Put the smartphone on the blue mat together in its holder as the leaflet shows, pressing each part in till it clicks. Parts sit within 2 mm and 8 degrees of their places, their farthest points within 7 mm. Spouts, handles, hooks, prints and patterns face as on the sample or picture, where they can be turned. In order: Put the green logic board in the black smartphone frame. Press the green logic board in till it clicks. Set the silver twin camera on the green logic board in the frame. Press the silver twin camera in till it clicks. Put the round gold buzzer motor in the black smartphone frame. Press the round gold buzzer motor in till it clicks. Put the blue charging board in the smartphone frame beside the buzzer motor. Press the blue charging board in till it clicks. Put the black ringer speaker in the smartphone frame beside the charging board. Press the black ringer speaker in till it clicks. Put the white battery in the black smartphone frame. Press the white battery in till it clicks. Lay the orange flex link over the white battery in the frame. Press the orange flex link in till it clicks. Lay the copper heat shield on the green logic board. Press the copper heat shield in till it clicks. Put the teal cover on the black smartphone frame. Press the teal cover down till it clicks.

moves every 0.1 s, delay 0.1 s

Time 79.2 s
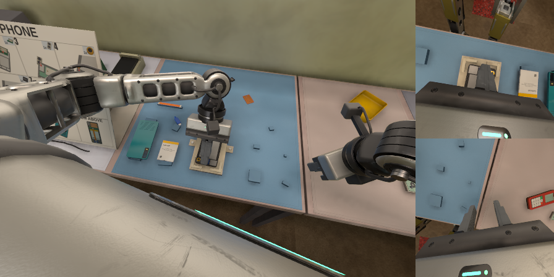C560 R570606294506595530594485530040e623548234 L498622301488582445403501523000e435569316 E522560

hold
hold
L499513499
L499507499
L500500499
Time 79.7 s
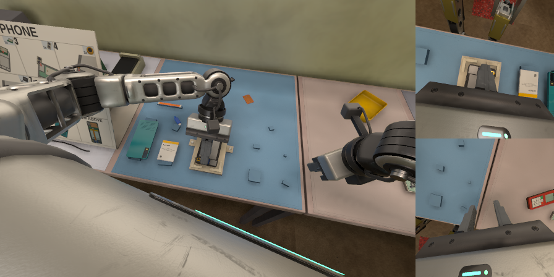C560 R570606294506595530594485530040e623548234 L498621301488582444403501523000e435569316 E522560

L500494499
L500493499
L500496500501500500500
hold
hold
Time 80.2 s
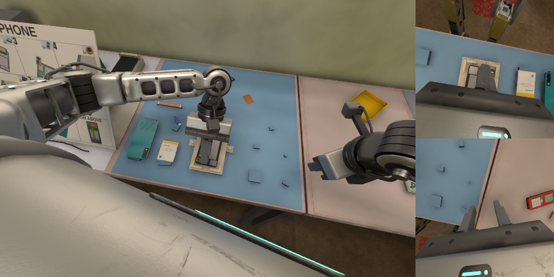C561 R570605294506595530594485530040e623547233 L498619300488583445402500522000e434569316 E522560

L501498501500499500529
L501495503501498501500
L502492508503495502500
L504491514505490504500
L507492522508483506500
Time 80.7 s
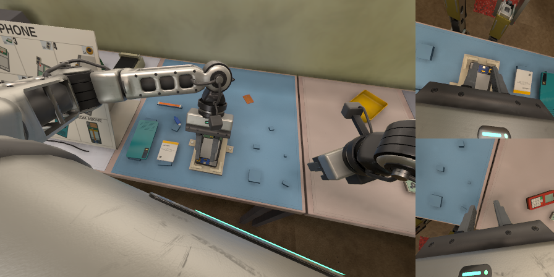C561 R570606294506595530594485530040e623547233 L498617302488584447402498518029e434567316 E522560

L509494529510478508500
L510495534511475508500
L511496535512473508500
L511496536511471507500
L511496536511470506500
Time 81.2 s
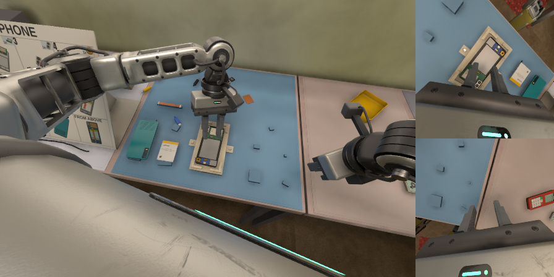C561 R570606294506595530594485530040e623547233 L504614319496592461406484470029e436563319 E522560

L511496536510470505500
L512496536510470503500
L511497537509470502500
L511498536508470502500
L512500536508470500500
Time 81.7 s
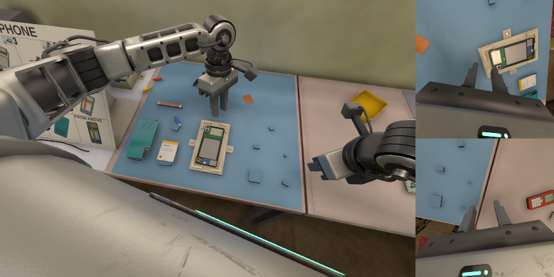C561 R570606294506595530594485530040e623547233 L509612338506597478435486425029e439560322 E522560

L512503536508469499500
L511504537507469498500
L511505537506469497500
L511505537505469495500
L511505536505469494500
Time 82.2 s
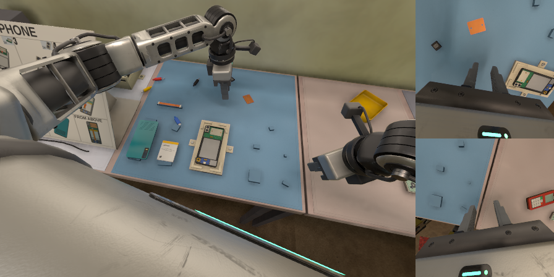C561 R570606294506595530594485530040e623547233 L515613358515599497488498401029e445560323 E522560

L511505536504469493500
L512505536504470492500
L511505536503472492500
L510506535503475492500
L510507530502481493500
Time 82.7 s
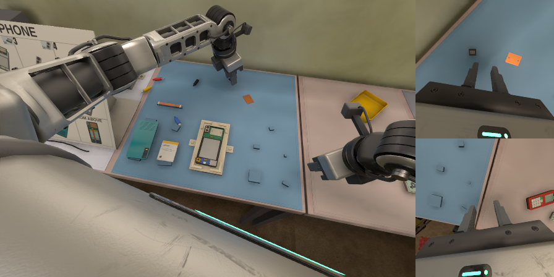C561 R570606294506595530594485530040e623547233 L521616380525595516548502412029e453560323 E522560

L508508524501487495500
L505507517501493497500
L503505510501497499500
hold
hold
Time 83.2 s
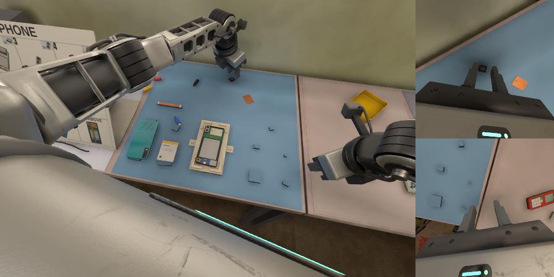C561 R570606294506595530594485530040e623547233 L524619389528593522563500422029e463558322 E522560

L500501500
hold
hold
L500503500
L500507501500500499500
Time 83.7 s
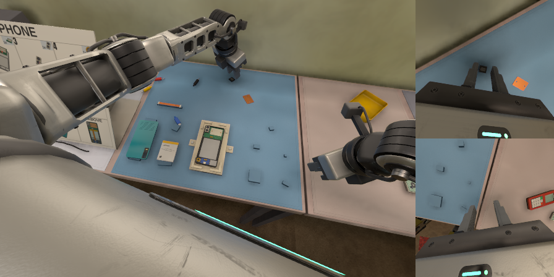C561 R570606294506595530594485530040e623547233 L524620390528593523563500422029e463558322 E522560

L500510501
L500510500
L500507500
L500505500
L500502500
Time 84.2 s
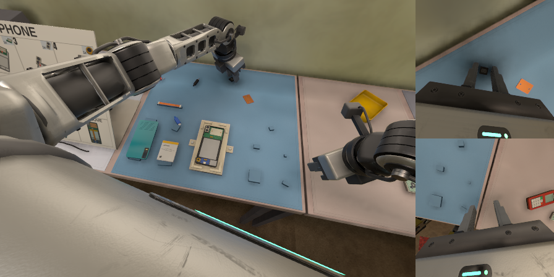C561 R570606294506595530594485530040e623547233 L524624390528593523563500422029e465559322 E522560

hold
hold
L500500500500501500485
hold
L500500500500500500500
hold
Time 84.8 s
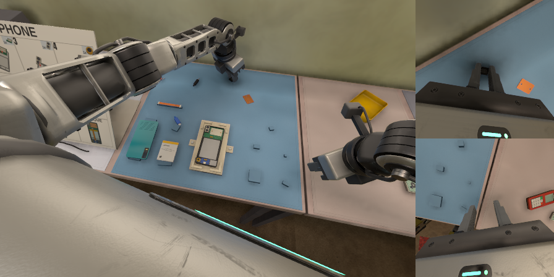C561 R570606294506595530594485530040e623547233 L524625390529593522562500422017e465559321 E522560

L500500500500500500495
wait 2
L500497500
L500494500
L500489499
L499485495500499500500
L496483486499496500500e477508500
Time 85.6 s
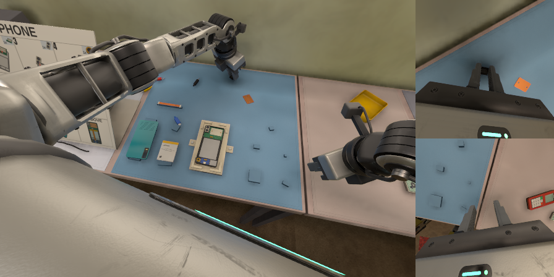C561 R570606294506595530594485530040e623547233 L524621389529593523562500422017e464559322 E522560

L493484474499494500500
L491486462499491500500
L489489452498489501500
L488491446498488501500
L487493444498488500500
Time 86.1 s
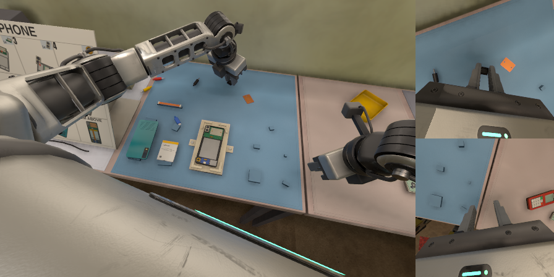C561 R570605294506595530594485530040e623547233 L520613371524594526574499432017e446565320 E522560

L487495443499487500500
L487497443499487500500
L488501443499487501500
L487505444499486501500e492518482
L487507444500486501500e494517483
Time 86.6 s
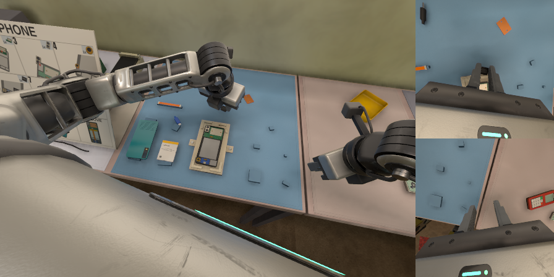C561 R570605294506595530594485530040e623547233 L513611340518594530588499452017e434572313 E522560

L488508444501487500500e495506493
L488510446501488500500e498497502
L488511449500489500500e503496505
L490510457500491501500e507497505
L493509466500494501500e509498505
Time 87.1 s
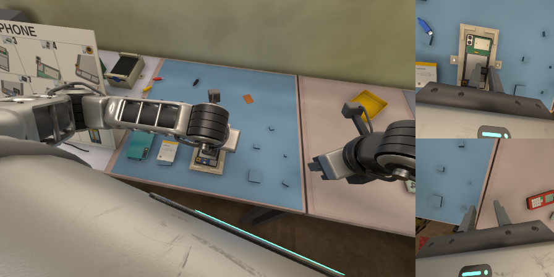C561 R570605294506595530594485530040e623547233 L506616311510593535596499474017e431575310 E522560

L496508478500497500500e507497504
L498506488e503498503
L499503496e501498502
L500501499
hold
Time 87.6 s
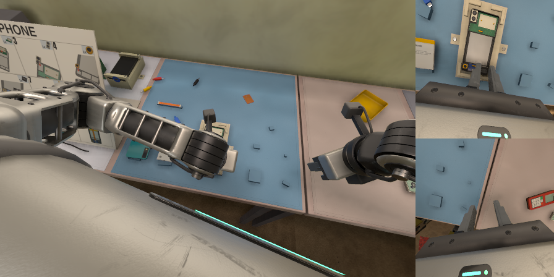C561 R570606294506595530594485530040e623547233 L505619302509593536597500478017e434574311 E522560

hold
L500502500499499501500
L499504501e502496504
L499504501e502493506
L499503501e501494505
hold
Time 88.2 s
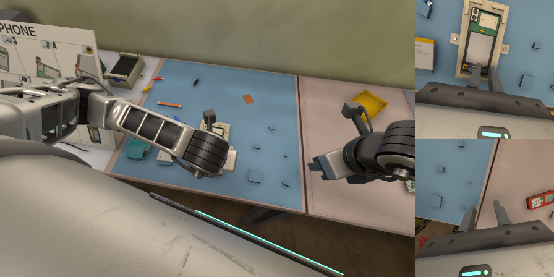C561 R570605294506595530594485530040e623547233 L504620302507593535598500478017e435572313 E522560

hold
hold
L500500500500500500510
L500500500500500500506
hold
hold
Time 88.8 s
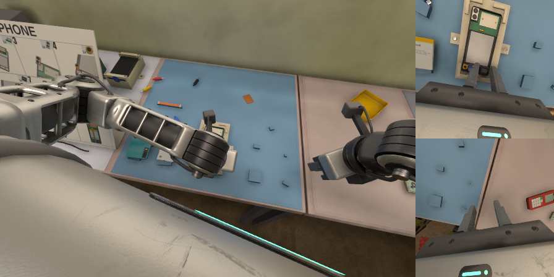C561 R570605294506595530594485530040e623547233 L504621302507593535598500478023e435571313 E522560

hold
L501499500e503496503
Le504493506
L500499500
Le502495504
